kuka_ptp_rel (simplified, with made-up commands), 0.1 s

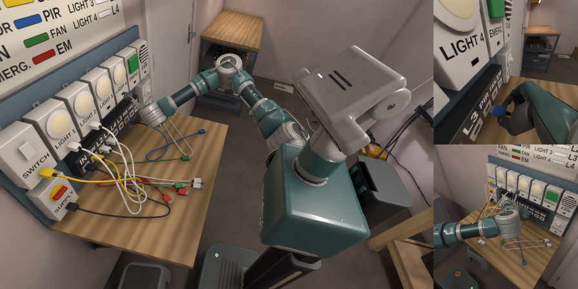R joints 107 49 -127 98 -134 79 -14, 648 -330 124, 62 0 -78, -1 -100 -1, 8, tips 15 31 124, 17 62 125, 7 45 62, -10 43 56, -22 42 51. Torso joints 702. Base. Camera 253 312 738, 3 -71 -71, -97 -19 15

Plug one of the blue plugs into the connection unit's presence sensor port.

GRIP(0.0)
SET_thumb({thumb_x -0.2, thumb_y -1.0, thumb_z 1.0})
SET_index({index_x 0.2, index_y 1.1, index_z 0.1})
